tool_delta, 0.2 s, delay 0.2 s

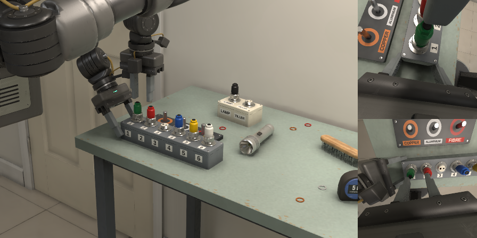R -95 595 1509, 0 100 0, 88 0 -48, 36. L -137 703 1532, 49 79 -37, -61 0 -79, 70. Base. Camera 723, 0 40 92, 100 -1 0

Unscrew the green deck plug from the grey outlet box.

R503481537500500503500 L500500500500500500490 B500500500
